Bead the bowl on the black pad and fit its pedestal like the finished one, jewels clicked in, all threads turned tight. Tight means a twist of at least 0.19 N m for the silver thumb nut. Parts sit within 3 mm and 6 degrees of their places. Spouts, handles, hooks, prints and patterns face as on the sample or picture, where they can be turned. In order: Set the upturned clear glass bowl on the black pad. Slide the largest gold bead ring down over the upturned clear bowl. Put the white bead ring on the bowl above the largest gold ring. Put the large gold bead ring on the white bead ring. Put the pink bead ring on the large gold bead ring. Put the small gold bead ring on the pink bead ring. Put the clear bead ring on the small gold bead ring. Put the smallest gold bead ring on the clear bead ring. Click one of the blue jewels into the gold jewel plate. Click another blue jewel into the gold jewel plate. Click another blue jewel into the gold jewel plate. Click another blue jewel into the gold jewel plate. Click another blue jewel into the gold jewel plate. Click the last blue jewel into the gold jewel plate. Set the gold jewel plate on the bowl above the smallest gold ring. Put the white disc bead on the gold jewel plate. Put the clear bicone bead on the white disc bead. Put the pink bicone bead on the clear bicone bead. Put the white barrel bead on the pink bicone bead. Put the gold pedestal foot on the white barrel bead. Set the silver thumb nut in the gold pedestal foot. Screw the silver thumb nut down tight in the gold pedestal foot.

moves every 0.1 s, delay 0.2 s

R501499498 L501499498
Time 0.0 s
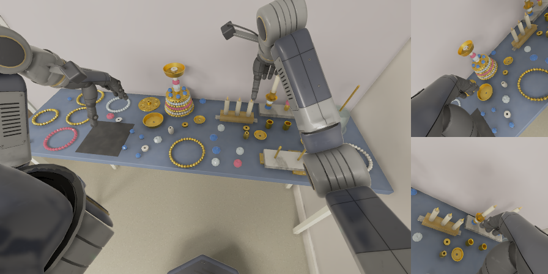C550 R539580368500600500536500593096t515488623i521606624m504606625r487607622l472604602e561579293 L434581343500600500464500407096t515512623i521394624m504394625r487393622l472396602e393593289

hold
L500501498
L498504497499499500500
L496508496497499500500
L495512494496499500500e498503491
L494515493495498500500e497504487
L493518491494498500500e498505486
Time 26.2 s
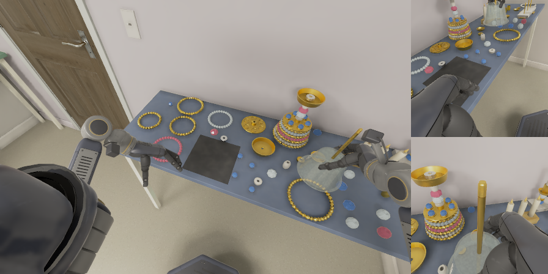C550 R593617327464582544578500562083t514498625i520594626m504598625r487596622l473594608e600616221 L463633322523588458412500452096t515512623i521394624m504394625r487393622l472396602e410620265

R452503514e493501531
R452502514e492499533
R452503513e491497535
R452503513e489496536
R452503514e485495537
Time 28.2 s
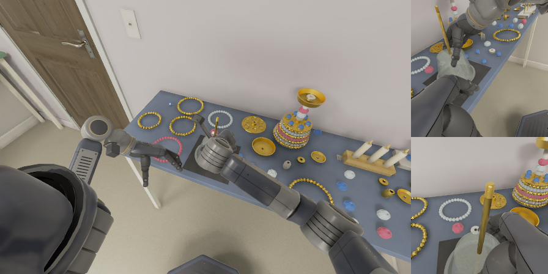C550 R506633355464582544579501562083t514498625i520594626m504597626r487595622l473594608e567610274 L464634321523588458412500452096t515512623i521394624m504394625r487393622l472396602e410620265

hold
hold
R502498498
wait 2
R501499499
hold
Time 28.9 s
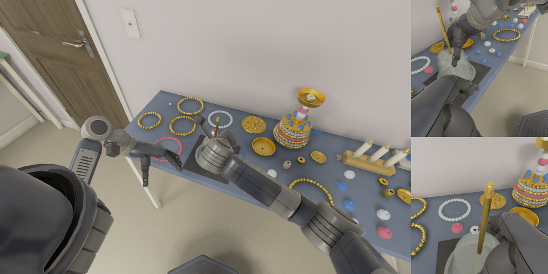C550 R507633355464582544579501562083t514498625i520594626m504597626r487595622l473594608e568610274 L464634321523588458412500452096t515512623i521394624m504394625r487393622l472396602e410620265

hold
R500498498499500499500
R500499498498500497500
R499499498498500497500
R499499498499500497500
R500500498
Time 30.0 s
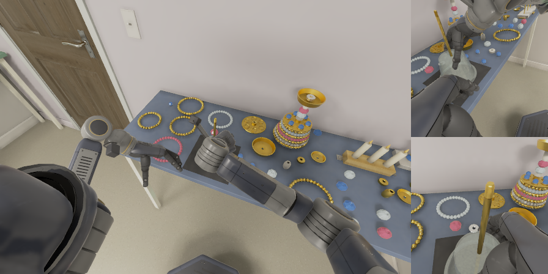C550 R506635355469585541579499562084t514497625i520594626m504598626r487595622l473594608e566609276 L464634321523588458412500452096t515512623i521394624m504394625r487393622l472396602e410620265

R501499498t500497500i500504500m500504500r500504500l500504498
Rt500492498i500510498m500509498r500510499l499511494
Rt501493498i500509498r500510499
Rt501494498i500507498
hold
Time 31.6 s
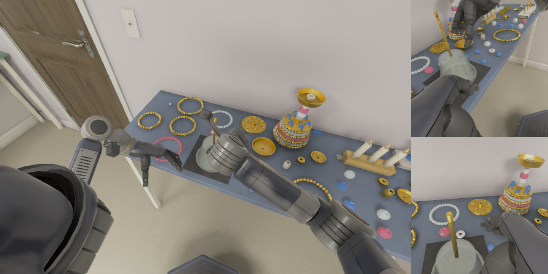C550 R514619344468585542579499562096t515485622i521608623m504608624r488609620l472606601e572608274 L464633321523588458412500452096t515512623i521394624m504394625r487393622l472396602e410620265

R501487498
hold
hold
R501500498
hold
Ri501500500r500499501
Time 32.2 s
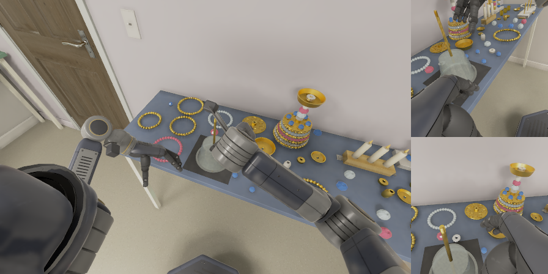C550 R516612342469585541579499562096t515485622i521608623m504608624r488609620l472606601e574606276 L464634321523588458412500452096t515512623i521394624m504394625r487393622l472396602e410620265

Rt500501500i502499500m501499500r500478502l501492504
Rt500502501i503499501m502499501r500446488l503463506
Ri502499501m502498501r502436457l507438486
Rr502458447l506445461
Rr502486461l505473456
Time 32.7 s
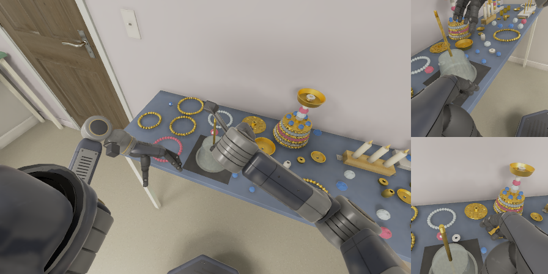C550 R516612342469585541579499562096t515486622i522607624m504608624r488595622l472601604e574606276 L464634321523588458412500452096t515512623i521394624m504394625r487393622l472396602e410620265

Rl501494474
Rr500500495l501500492
R502500498t500504501i500496500m501495500r500500498l500500496
R511504492498499498500t500512501i500488500m501487500
R522510484496498496500t500511501i500489500m500487500
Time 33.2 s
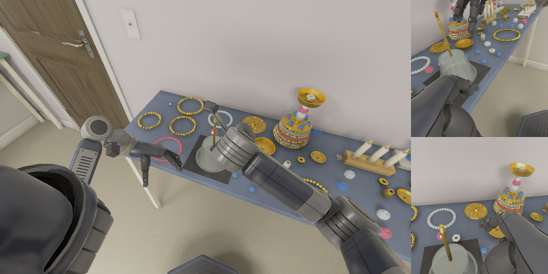C550 R516612342469585541579499562096t515487623i523604625m506607625r490540567l479538563e574606276 L464634321523588458412500452096t515512623i521394624m504394625r487393622l472396602e410620265

R531515478494498495500t500513500i501493499m500488500e523509480
R537518474493497494500t500513500i501491499m500488500e527510474
R540519472493497493500t500513500i500488500m500488500e526512468
R539520472493497493500t500513500i500488500m500488500e524511465
R539520472492497493500t500511500i500488500m500488500e523509463
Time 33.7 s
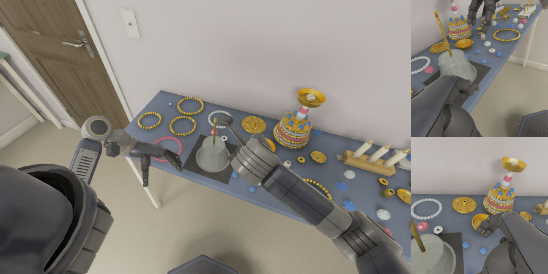C550 R529619333474591533576498565070t515505624i524590625m506589625r490540566l478539560e583610267 L464634321524588458412500452096t515512623i521394624m504394625r487393622l472396602e410620265

R539520472492497493500t500510500i500488500m500488500e522507462
R539520472493497493500t500509500i500489500m500489500e520505460
R539520472493497493500t500508500i500495500m500495500e519503458
R539519472492497493500t500503500i500496500m500497500e518498458
R539519473492497493500t500503500i500498500e518494458
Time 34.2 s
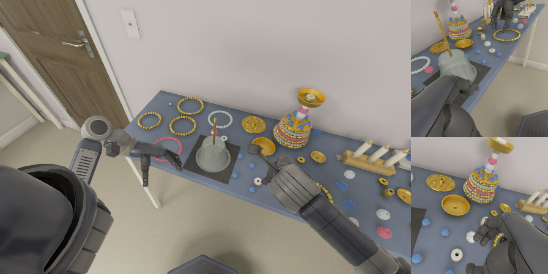C550 R551630317485597519572498570033t515522624i524570625m506570625r490540566l478539560e596615245 L464634322524588458412500452096t515512623i521394624m504394625r487393622l472396602e410620265

R539520473493497493500t500503499i500497499m500497499r500500499l501500499e518490458
R537519474493498494500t500502500i500499500m500499500r500500499e516487461
R530515479494498495500r501500500
R521511485496499496500i500501500r500500501
R511506491498500498500
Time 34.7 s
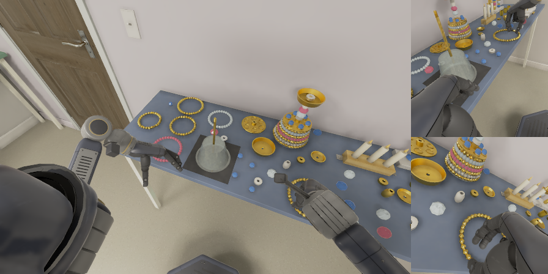C550 R573641302496600504567499574023t515528624i524565625m506566625r490540566l479539560e605611221 L464633322523588458412500452096t515512623i521394624m504394625r487393622l472396602e410620265

hold
hold
hold
hold
hold
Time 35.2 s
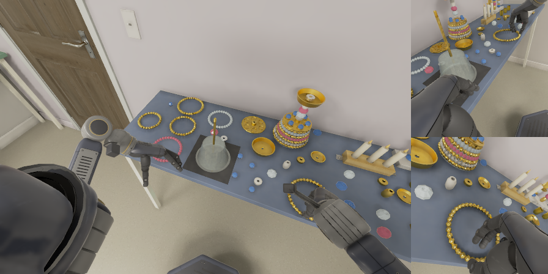C550 R579645297500600500567500575024t515527624i524566625m506566625r490540566l479539559e607609215 L464634322523588458412500452096t515512623i521394624m504394625r487393622l472396602e410620265

hold
R499500500
hold
R500499500
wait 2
R499509498
R499518498
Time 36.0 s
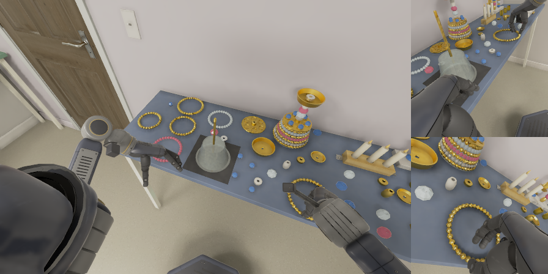C550 R578645298500600500567500575024t515527624i524566625m506566625r490540566l479539559e607609215 L464634322523588458412500452096t515512623i521394624m504394625r487393622l472396602e410620265

R499519499
R499517499
R500510499
R500503499
hold
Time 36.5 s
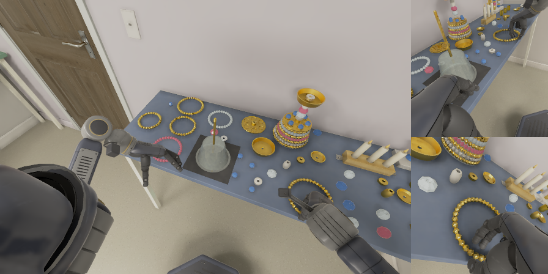C550 R578652298500600500567500575024t515527624i524566625m506566625r490540566l479539559e606610213 L464634322523588458412500452096t515512623i521394624m504394625r487393622l472396602e410620265

Rt500504500i500497500m500496500
Rt500505500m500495500
Rt500505500i500496500m500495500
Rt500505500i500496500m500495500
Rt500504500i500496500m500495500
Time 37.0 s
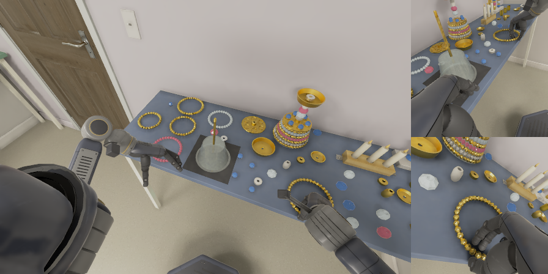C550 R578654298500600500567500575017t515531624i524564625m506562625r490540566l479539559e606610213 L464634322523588458412500452096t515512623i521394624m504394625r487393622l472396602e410620265

Rt500502500i500496500m500495500
Rt500499500i500496500m500501500
Ri500496501m500501500
Rt500503499i500501500m500499499
Rt501512497i499498499m500494498r500500498l500500499
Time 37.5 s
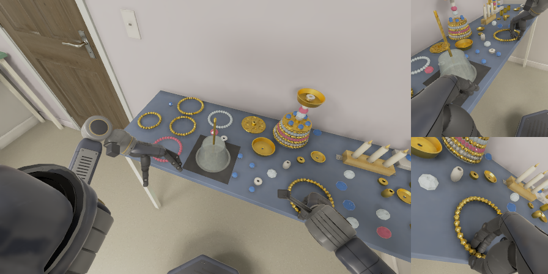C550 R578653298500600500567500575011t515532625i524558625m506559625r490540566l479539559e606610213 L464634322523588458412500452096t515512623i521394624m504394625r487393622l472396602e410620265

Rt501518494i499495497m499491497r500500497l500500497
Rt502520493i498492497m499491496
R501499499t502520493r500500497l501500497
R501494500r500500497l501501497
R501488500r500500497
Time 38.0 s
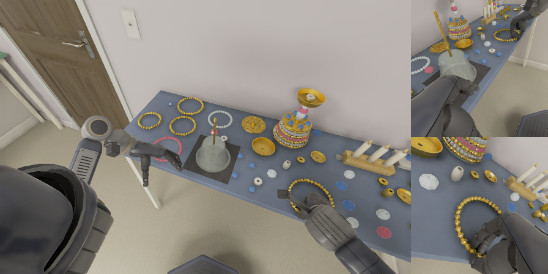C550 R578654297500600500567500575008t515534624i523558625m506557625r490540564l479539557e606610213 L464634322523588458412500452096t515512623i521394624m504394625r487393622l472396602e410620265

R500483499i499492497r500500497l500500498e504496506
R499480499t501518494r500500497l500500498
R499480499
R500484499
R500491499m500491496r500501498l500501499
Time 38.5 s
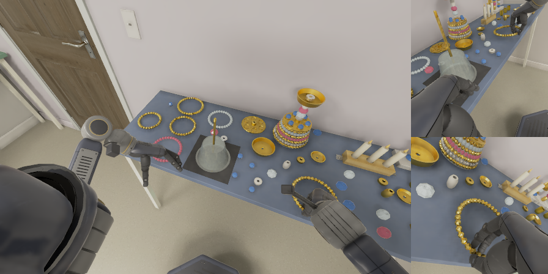C550 R578647298500600500567500575007t515535624i523558625m506557625r490540559l479540553e607609215 L464634322523588458412500452096t515512623i521394624m504394625r487393622l472396602e410620265

R500497499
hold
Rr499501499l500501499
R498498500500499500500
R490492504501496499500
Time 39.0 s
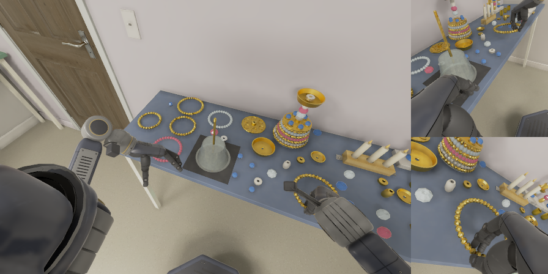C550 R578642297500600500567500575007t515535624i523558625m507558625r490541557l478541552e607609216 L464634322523588458412500452096t515512623i521394624m504394625r487393622l472396602e410620265

R481484509503492499500t501517494r500502499
R472477514505487499500
R467473517505485499500e502496533
R464471518506484499500e500493539
R464471518506484499500e498493539
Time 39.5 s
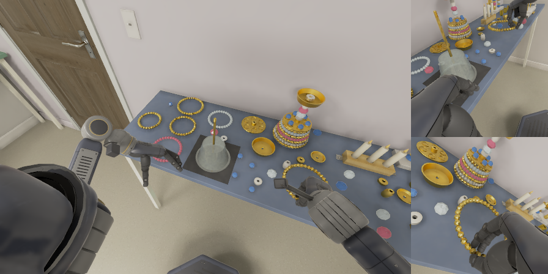C550 R569634303501600505555495584007t515535624i523558625m507557625r490543556l478541551e607609223 L464634322523588458412500452096t515512623i521394624m504394625r487393622l472396602e410620265

R464471518506484499500e496492539
R464471518506484499500e495489539
R465471518506484499500e494486538
R465471518506484499500e493485536
R465471518506483499500e491484534
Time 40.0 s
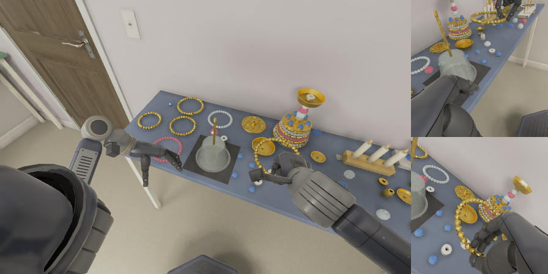C550 R548618314500599516526485595007t515535624i523558625m507557625r490543556l478541551e606604246 L464634322523588458412500452096t515512623i521394624m504394625r487393622l472396602e410620265

R465471518506483499500e490481532
R465471518506484499500e490481530
R465471518507484499500e488482527
R465471517507484499500m498490495e488482525
R466473517506484500500e489483521
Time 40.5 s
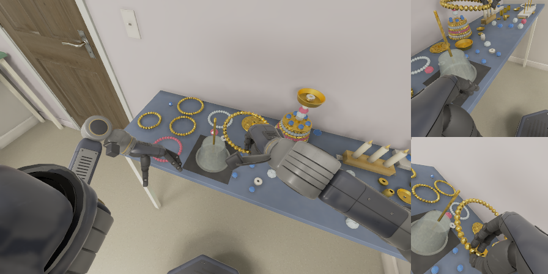C550 R528602325496597526495474596007t515535624i523558625m507557625r490543556l478541551e601594265 L464634321523588458412500452096t515512623i521394624m504394625r487393622l472396602e410620265

R471486515505487500500
R479503511504490499500
R489522505503494500500
R497536500
R501542499e503525481
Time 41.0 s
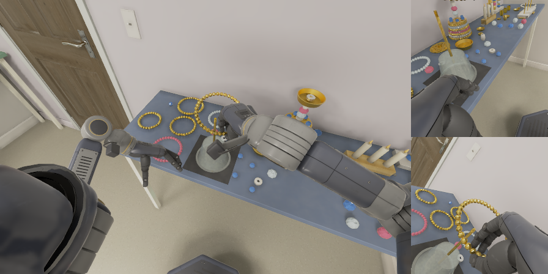C550 R513596334491594532471466590007t515535624i523558625m505557625r490543556l478541551e595588275 L464634321523588458412500452096t515512623i521394624m504394625r487393622l472396602e410620265

R501542499e503522481
R501541498500500500500
R501539498
R501533499
R500525498
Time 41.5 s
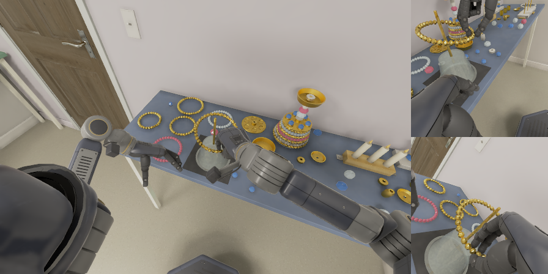C550 R512619334490594533470466589007t515535624i523558625m505557625r490543556l478541551e595601266 L464633321523588458412500452096t515512623i521394624m504394625r487393622l472396602e410620265

R500513498
R500503499t500517494
hold
R501499499
R501500498e502497501
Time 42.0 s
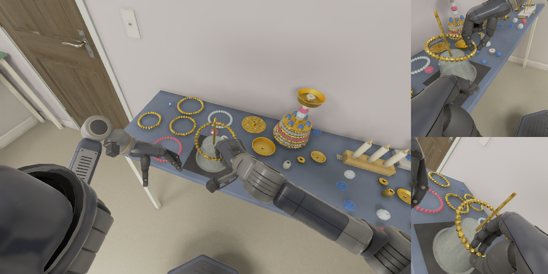C550 R512628334490594533470466589007t515535624i523558625m505557625r490543556l478541551e594607260 L464633321523588458412500452096t515512623i521394624m504394625r487393622l472396602e410620265

R500504497500500501500
R499509497
R499517498
R500523499500500500500
R500523499
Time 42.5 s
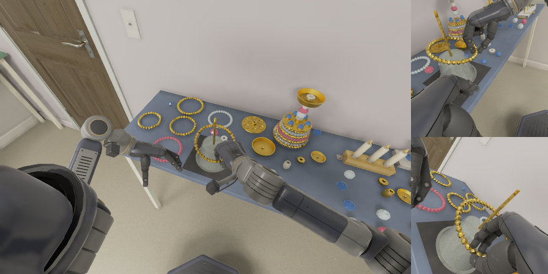C550 R512632334489594532471466589007t515535624i523558625m505557625r490543556l478541551e595608259 L464634321523588458412500452096t515512623i521394624m504394625r487393622l472396602e410620265

R501519499
R501516498
R501512498t500512496i499493497m500492496e500502496
R500506499t500504499i500498499m500497499e501499500
Rt500499500i500501500m500501500e501499500
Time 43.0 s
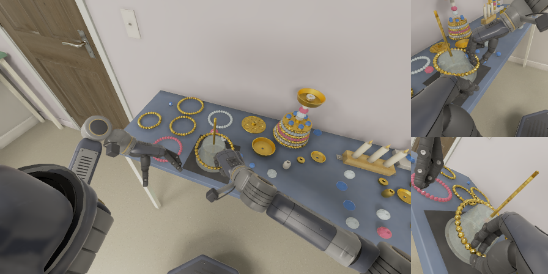C550 R512643334489594532471466589007t515535624i523558625m505557625r490543556l478541551e593613254 L464634321523588458412500452096t515512623i521394624m504394625r487393622l472396602e410620265

Rt500498500i500503500m500502500
Rt500497500i500503500m500503500
Rt500496500i500504500m500504500r500500501l500500501
Rm500504500r500498504l500500503
Rr500499503l500499503
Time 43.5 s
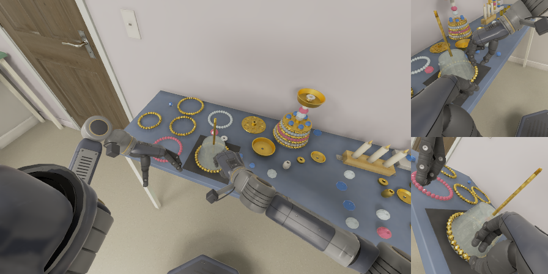C550 R512644334489594532471466589014t515532624i523561625m506560625r490543556l478541551e593613253 L464634321523588458412500452096t515512623i521394624m504394625r487393622l472396602e410620265

Rm501501500r500498506l501498505
Rm501501500r500499505l501498504
R501498498r500499505l501499504
Rm500502500r500500502
R500498499m500501500r500500501
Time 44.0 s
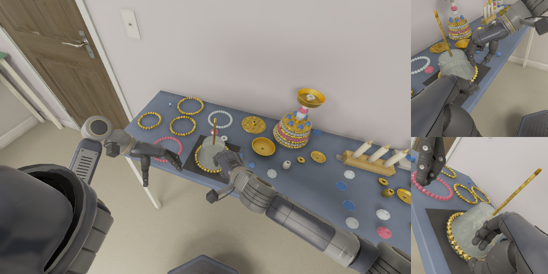C550 R512644334489594532471466589019t515530624i523564625m506563625r490540563l479539557e593613253 L464634322523588458412500452096t515512623i521394624m504394625r487393622l472396602e410620265

R500498499r500500501l500500501
hold
R501499499r500500501
Rr500500501
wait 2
R503492491
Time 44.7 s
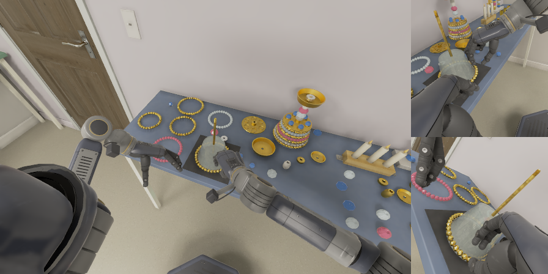C550 R512643334489594532471466589019t515530624i523564625m506564625r490540566l478539559e593613254 L464634321523588458412500452096t515512623i521394624m504394625r487393622l472396602e410620265

R506485484
R506479481
R506475482
R505476487
R503481491e506492505
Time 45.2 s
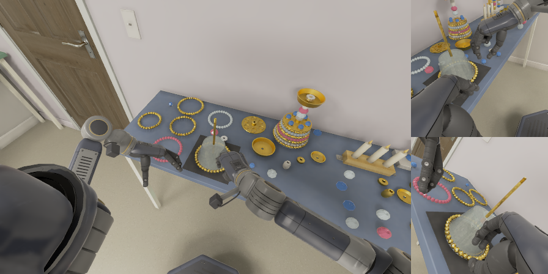C550 R514636327489594533471466589019t515530624i523564625m506564625r490540566l479539559e596612251 L464634322523588458412500452096t515512623i521394624m504394625r487393622l472396602e410620265

R501490495
R500497498
hold
hold
hold
B500495500
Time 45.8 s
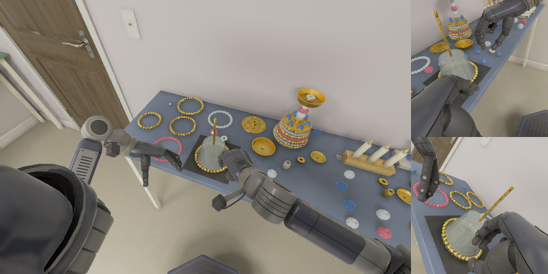C550 R515630324490594532471466589019t515530624i523564625m506564625r490540566l479539559e598610252 L464634322523588458412500452096t515512623i521394624m504394625r487393622l472396602e410620265

B500487500
B500477500
B500468500
B500460501
R502499498 B500453501
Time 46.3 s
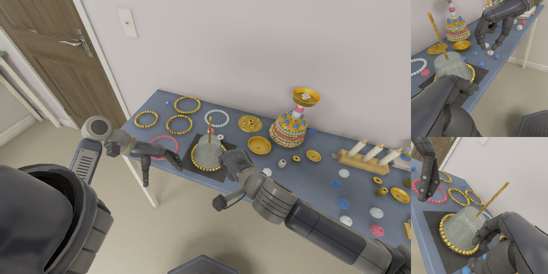C550 R516630324490594532471466589019t515530624i523564625m506564625r490540566l479539559e598610252 L464634321524587458412501452096t515512623i521394624m504394625r487393622l472396602e410620265

B500446500
B500441500
B500438501
B500435501
B500433500
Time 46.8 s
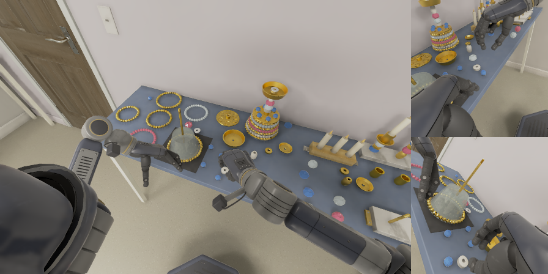C550 R515629324490594532471466589019t515530624i523564625m506564625r490540566l479539559e595610253 L464634321524588458412500452096t515512623i521394624m504394625r487393622l472396602e407620266

B500433500
B500434501
B501437501
B501440501
B500445500
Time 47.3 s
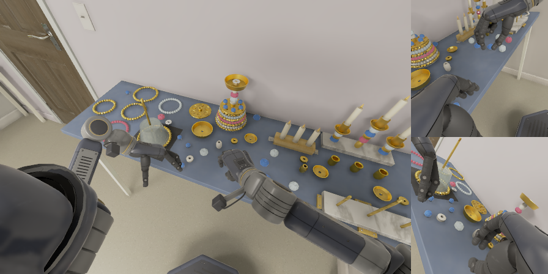C550 R515629325489594532471466589019t515530624i523564625m506564625r490540566l479539559e594610253 L463634322523588458412500452096t515512623i521394624m504394625r487393622l472396602e406620266

B500451500
B500459500
B500466501
B500475500
B500484500
